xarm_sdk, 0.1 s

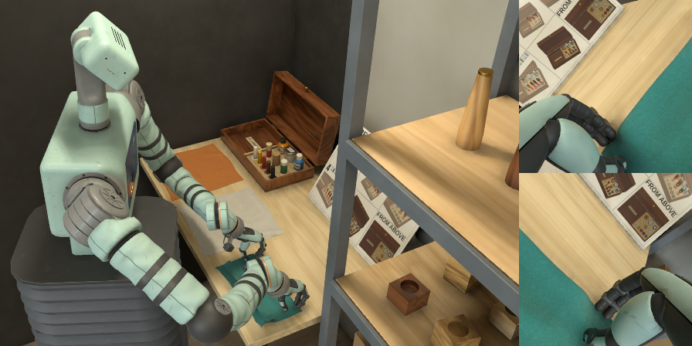R 468 -95 13, 0 0 -100, 91 42 0, 21, tips 13 22 104, 18 56 106, 4 56 105. L 375 93 15, 0 0 -100, -94 -34 0, 22, tips 12 -22 104, 18 -56 106, 3 -57 105. Base. Camera 313 -1149 1218, 5 81 -59, 100 -6 0
right.set_servo_cartesian([468.1, -95.0, 13.3, 179.9, 0.1, 114.7])
right.set_gripper_position(222)
right.move_thumb(12.5, 22.3, 104.3)
right.move_index(17.7, 56.2, 105.6)
right.move_middle(3.8, 55.9, 105.0)
left.set_servo_cartesian([374.9, 93.0, 14.8, 179.8, -0.2, -70.0])
left.set_gripper_position(231)
left.move_thumb(12.3, -21.9, 104.0)
left.move_index(17.7, -56.1, 105.7)
left.move_middle(3.3, -56.7, 105.3)
base.move(0.0, 0.0, 0.0)

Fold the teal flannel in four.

right.set_servo_cartesian([467.9, -95.1, 11.8, 180.0, 0.0, 114.7])
right.set_gripper_position(123)
right.move_thumb(12.5, 27.3, 104.3)
right.move_index(17.7, 50.2, 105.6)
right.move_middle(3.7, 51.8, 105.0)
left.set_servo_cartesian([374.7, 92.6, 13.9, 179.8, -0.2, -70.0])
left.set_gripper_position(136)
left.move_thumb(12.3, -25.9, 104.9)
left.move_index(17.7, -49.4, 105.7)
left.move_middle(3.3, -51.6, 105.3)
